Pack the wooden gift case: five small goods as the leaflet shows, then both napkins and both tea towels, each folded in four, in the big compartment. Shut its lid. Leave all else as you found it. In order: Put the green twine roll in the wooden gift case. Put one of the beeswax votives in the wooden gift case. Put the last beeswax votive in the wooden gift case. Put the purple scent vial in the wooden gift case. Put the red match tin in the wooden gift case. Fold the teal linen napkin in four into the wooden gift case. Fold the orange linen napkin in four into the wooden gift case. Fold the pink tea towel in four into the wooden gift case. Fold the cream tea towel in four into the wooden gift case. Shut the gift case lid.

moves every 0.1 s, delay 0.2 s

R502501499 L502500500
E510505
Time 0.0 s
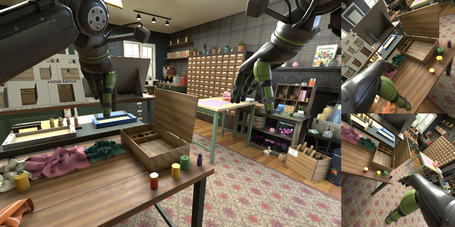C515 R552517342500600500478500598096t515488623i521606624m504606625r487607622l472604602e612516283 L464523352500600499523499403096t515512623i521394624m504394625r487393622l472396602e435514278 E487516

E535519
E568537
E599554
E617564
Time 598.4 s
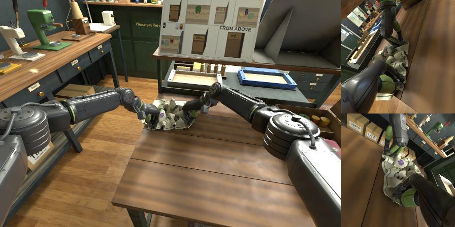C540 R529629389501600499414502550000t514546623i522549625m505547625r488547622l472549609e579567310 L486629381499600499419499442000t514458625i526452624m503448626r487453622l472451609e431560309 E500540

Li495511495
Ri498484492 Li499514494
hold
hold
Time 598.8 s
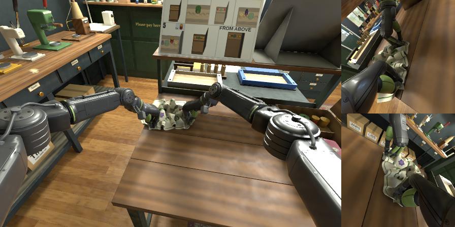C540 R529629389501600499414501550000t513547623i521549625m502546625r488547622l472549609e579567311 L486629381499600499419499442000t512457624i520449625m503448626r487453622l472451609e431560309 E500540

Li495510495
R503504498 L500504498
R503498496 L499498496
R504489494500500500500 L498489493500501500500i498509495
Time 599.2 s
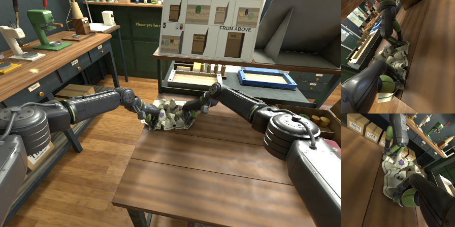C540 R529629389501600499414501550000t513547623i521550625m502546625r488547622l472549609e579567311 L486629381499600500419499442000t513457624i524454624m503448626r487453622l472451609e431560309 E500540

R504475491501501501500 L497477490500501499500
R505466486 L496467487501501499500i497509496
R506464482500502501500 L494464483501502499500t503480489i495506497
R507467479500503501500e516471496 L493466480500502500500e471483484
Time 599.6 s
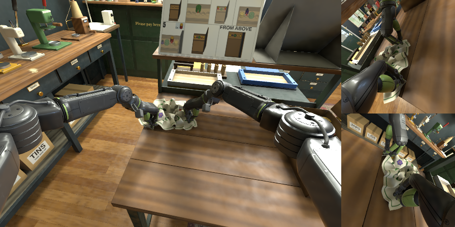C540 R530624386501600500414501551000t513548623i521550625m502546625r488547622l472549609e586563308 L484624378499600499418499442000t516448621i525455623m502446628r487453622l472451609e427556306 E500540

R507470477500503500500 L493469479499502500500i495509495e471482483
R508471475499503500500t503500500i500498499m502503499r500504500l500504500 L493470477499503500500i497511495e471486482
R507470476500503501500 L492469478
R507472475499503500500t502499500i500497499m501502500 L491471477499503500500
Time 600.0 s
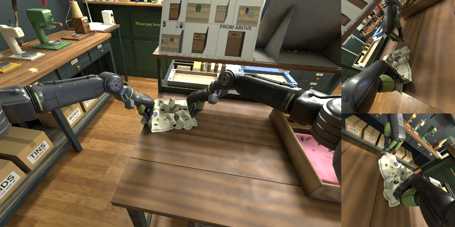C540 R532609379501600500416500554000t513548623i521550625m502546625r488547622l472549609e599552305 L481609371500600500417500445000t514446621i521452624m502446627r487453622l472451609e417546302 E500540

R507470475499502500500t501507496i500492497m500499499 L492469477i499512494
R506471475499502500500t500500499i500496499m499500500 L492470476500503500500
R505472474500503500500t500499499i500497499m500501500 L492471476500503501500
R504472473500503500500t500499500m500501501 L492472476
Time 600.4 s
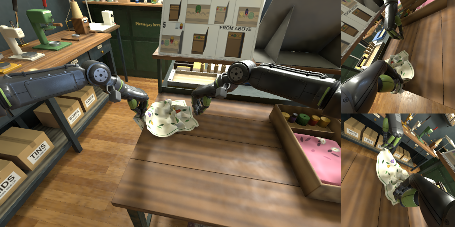C540 R535596368501600500418500558000t514547623i522552626m504549625r488551622l472553609e609543298 L476596362500600500415500448000t513446621i521452624m501446628r487453622l472451609e409540296 E500540

R503472473 L492473476499502500500e476492475
R501473473499502501500i499498500 L492472476e477494475
R500474472 L492473476499502500500
R500474471500502500500 L492474475
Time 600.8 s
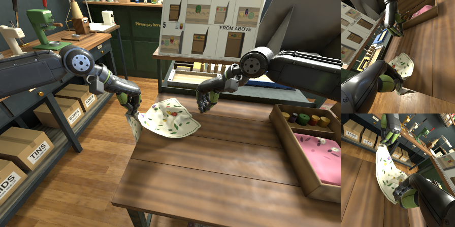C540 R536584358501600501421500561000t514545622i523552626m503549625r488551622l472553609e616536292 L472584352500600500413500451000t514446621i522452624m501446628r487453622l472451609e402535289 E500540

R500474471500502500500t500499500 L493474475500501500500
R499474471499502500500m499502501 L493473474500502500500
R499474471i500498500e491476498 L492473475
R499474471500501500500 L492473475499501501500
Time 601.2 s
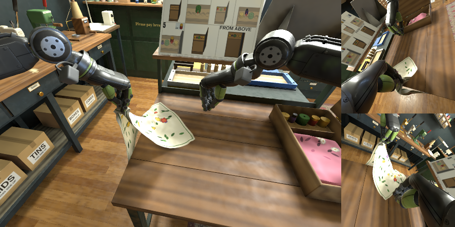C540 R535572346500600501423500563000t514545622i522552626m503549625r488551622l472553609e621530285 L468572342500600500412500452000t514446621i522452624m501446628r487453622l472451609e397532282 E500540

R500475472500502500500 L493474476499501501500
R500474472 L495473476500502500500
R499473472499501500500m500499499 L496473477e485501475
R499474473 L496474478499501500500
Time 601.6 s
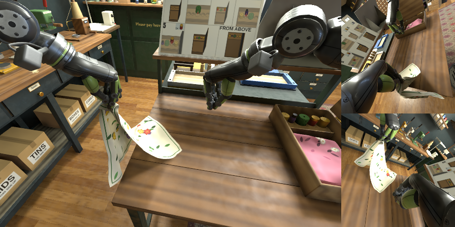C540 R534561334500600501425500566000t513543623i522550626m503551626r488551622l472553609e623525279 L464560332500600500411500454000t514446621i522452624m501446628r487453622l472451609e393529276 E500540

R500479477500501500500m501499499 L497478482
R500485484 L498484488
R501493492 L500492494
L501498498500501501500
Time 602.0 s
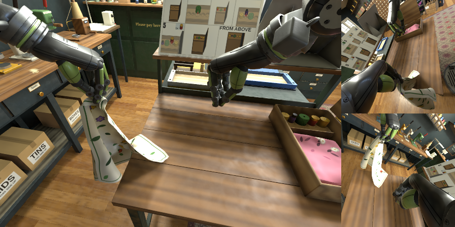C540 R533549323501600501426500567000t513543623i522550626m503551625r488551622l472553609e624520275 L462549323500600500410500456000t514446621i522452624m501446628r487453622l472451609e391526271 E500540

hold
L502500500500500500500
hold
hold
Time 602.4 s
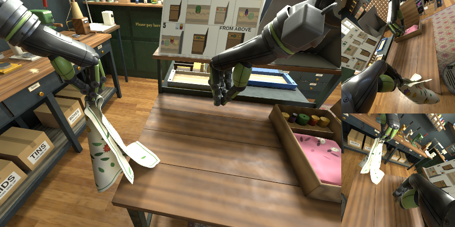C540 R533548321501600500426500567000t513543623i522550626m503551625r488551622l472553609e624520274 L461547321500600500410500457000t514446621i522452624m501446628r487453622l472451609e391526270 E500540

R502500499m500498499
R503500499
hold
hold
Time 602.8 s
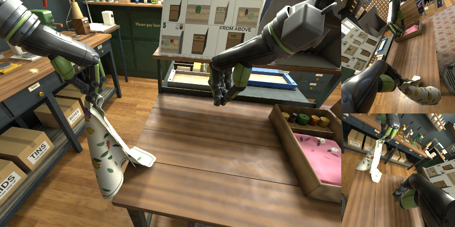C540 R533548321501600500426500567000t513543623i522550626m503551625r488551622l472553609e624520274 L461547321500600500410500456000t514446621i522452624m501446628r487453622l472451609e391526270 E500540

hold
hold
hold
Ri500501500
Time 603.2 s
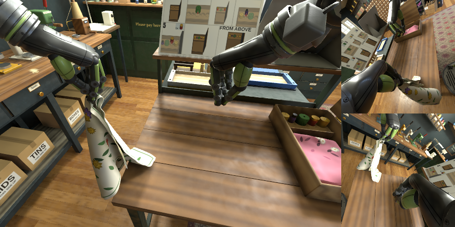C540 R533547321501600500426500567000t513543623i522550626m503550625r488551622l472553609e625520274 L461547321500600500410500456000t514446621i522452624m501446628r487453622l472451609e391526270 E500540

hold
hold
hold
Rm501499500
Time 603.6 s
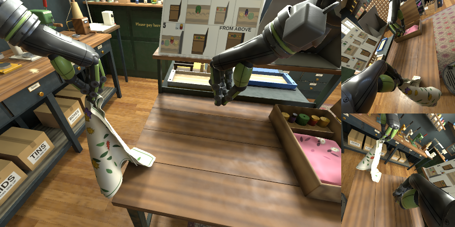C540 R533547321501600500426500567000t513543623i522550625m503550625r488551622l472553609e625520274 L461547321500600500410500456000t514446621i522452624m501446628r487453622l472451609e391526270 E500540

hold
hold
Rt500501499
Ri501502501
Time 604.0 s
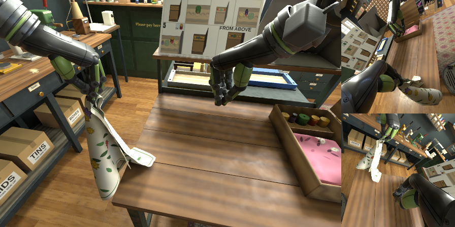C540 R533547321501600500426500567000t513543623i522549625m504550626r488551622l472553609e625520274 L461547321500600500410500456000t514446621i522452624m501446628r487453622l472451609e391526270 E500540

hold
hold
hold
hold
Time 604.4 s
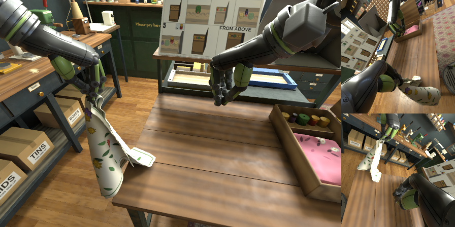C540 R533547321501600500426500567000t513542622i523550626m504550626r488551622l472553609e625520274 L461547321500600500410500456000t514446621i522452624m501446628r487453622l472451609e391526270 E500540

hold
hold
Ri499500500
Rt500502500
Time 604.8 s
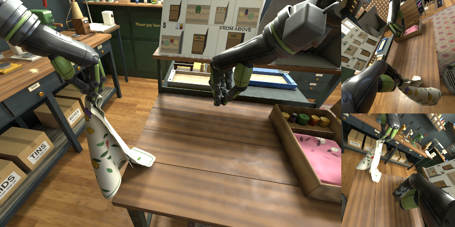C540 R533547321501600500426500567000t513543622i523551626m504550626r488551622l472553609e624520274 L461547321500600500410500456000t514446621i522452624m501446628r487453622l472451609e391526270 E500540

Ri500499500
hold
Ri500499499
hold
hold
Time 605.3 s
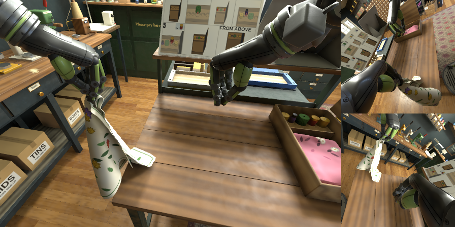C540 R533547321501600500426500567000t513543623i523551626m504550626r488551622l472553609e624520274 L461547321500600500410500456000t514446621i522452624m501446628r487453622l472451609e391526270 E500540

hold
Ri499498500
hold
hold
hold
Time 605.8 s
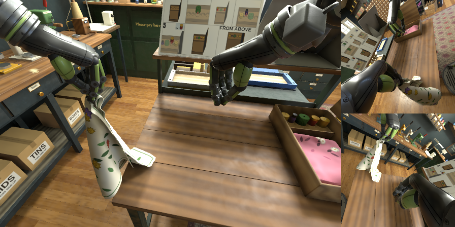C540 R533547321501600500426500567000t513543623i522552626m504551626r488551622l472553609e625520274 L461547321500600500410500456000t514446621i522452624m501446628r487453622l472451609e391526270 E500540

hold
hold
hold
hold
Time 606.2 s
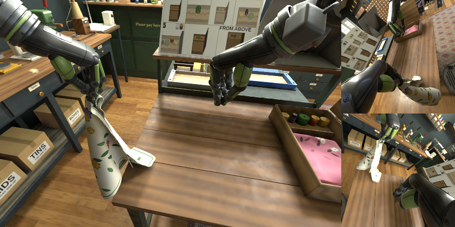C540 R533547321501600500426500567000t513543623i522551626m504550626r488551622l472553609e625520274 L461547321500600500410500456000t514446621i522452624m501446628r487453622l472451609e391526270 E500540

hold
hold
hold
hold
hold
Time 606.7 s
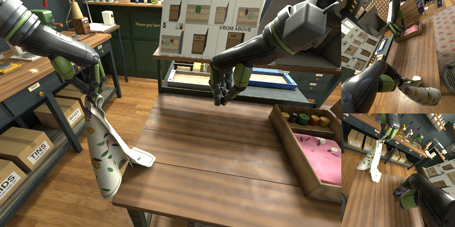C540 R533547321501600500426500567000t513543623i522551626m504550626r488551622l472553609e625520274 L461547321500600500410500456000t514446621i522452624m501446628r487453622l472451609e391526270 E500540

hold
hold
hold
Ri499498499
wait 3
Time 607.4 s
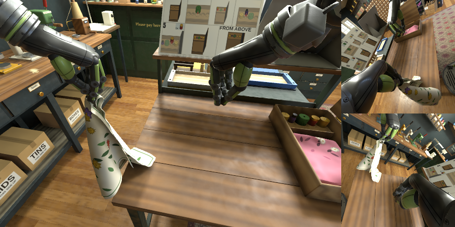C540 R533547321501600500426500567000t513543623i522551626m504550626r488551622l472553609e625520274 L461547321500600500410500456000t514446621i522452624m501446628r487453622l472451609e391526270 E500540

hold
hold
hold
hold
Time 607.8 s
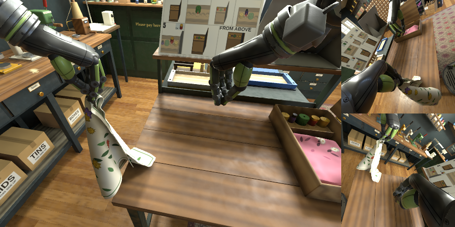C540 R533547321501600500426500567000t513543623i521551626m504550626r488551622l472553609e625520274 L461547321500600500410500456000t514446621i522452624m501446628r487453622l472451609e391526270 E500540

hold
hold
hold
hold
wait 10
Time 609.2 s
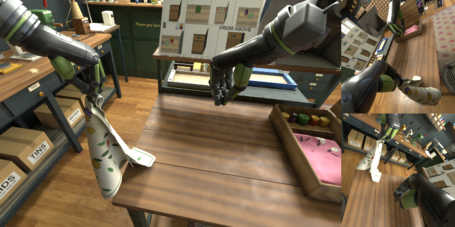C540 R533547321501600500426500567000t513543623i521551626m504550626r488551622l472553609e625520274 L461547321500600500410500456000t514446621i522452624m501446628r487453622l472451609e391526270 E500540

hold
hold
hold
hold
hold
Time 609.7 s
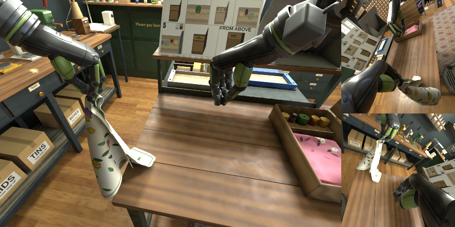C540 R533547321501600500426500567000t513543623i521551626m504550626r488551622l472553609e625520274 L461547321500600500410500456000t514446621i522452624m501446628r487453622l472451609e391526270 E500540

hold
hold
hold
hold
hold
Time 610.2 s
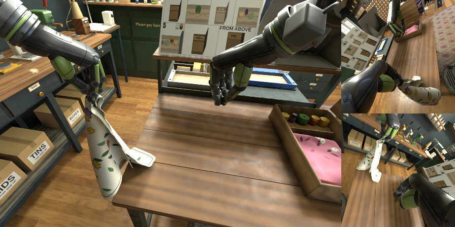C540 R533547321501600500426500567000t513543623i521551626m504550626r488551622l472553609e625520274 L461547321500600500410500456000t514446621i522452624m501446628r487453622l472451609e391526270 E500540

hold
hold
hold
hold
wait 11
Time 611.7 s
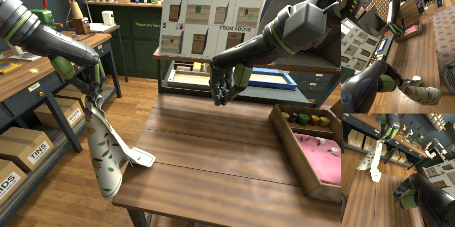C540 R533547321501600500426500567000t513543623i521551626m504550626r488551622l472553609e625520274 L461547321500600500410500456000t514446621i522453624m501446628r487453622l472451609e391526270 E500540

hold
Ri500498499
hold
Ri500498500
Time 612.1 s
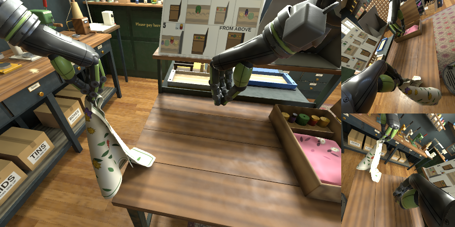C540 R533547321501600500426500567000t513543623i521551626m504550626r488551622l472553609e625520274 L461547321500600500410500456000t514446621i522453624m501446628r487453622l472451609e391526270 E500540

hold
hold
hold
hold
